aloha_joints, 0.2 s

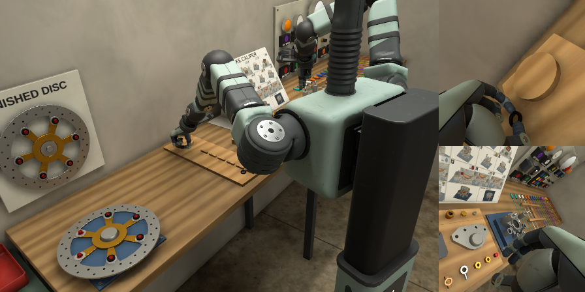R joints 159 25 29 122 68 -11 32, 454 -300 1071, 0 0 -100, 62 -79 0, 23, tips 13 21 104, 20 58 105, 5 57 105, -9 34 55. L joints 118 -13 6 77 22 -8 28, 641 147 880, -1 1 -100, -92 -39 0, 7, tips 15 -25 90, 16 -53 92, 6 -36 55, -8 -34 50. Torso joints 723. Base. Camera -409 618 1511, 75 -45 -49, -55 -83 -8
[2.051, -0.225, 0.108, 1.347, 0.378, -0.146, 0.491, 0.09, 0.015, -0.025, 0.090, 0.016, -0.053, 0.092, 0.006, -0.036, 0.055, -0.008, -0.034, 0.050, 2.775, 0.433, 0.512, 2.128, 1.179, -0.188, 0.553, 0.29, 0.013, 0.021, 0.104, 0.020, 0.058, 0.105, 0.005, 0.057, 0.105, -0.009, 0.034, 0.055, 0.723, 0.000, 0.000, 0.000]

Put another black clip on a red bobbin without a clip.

[2.147, -0.175, 0.110, 1.482, 0.368, -0.115, 0.497, 0.00, 0.015, -0.034, 0.086, 0.017, -0.043, 0.087, 0.006, -0.036, 0.054, -0.008, -0.034, 0.049, 2.775, 0.433, 0.513, 2.129, 1.179, -0.188, 0.554, 0.29, 0.012, 0.021, 0.105, 0.020, 0.058, 0.105, 0.005, 0.058, 0.105, -0.009, 0.034, 0.055, 0.723, 0.000, 0.000, 0.000]
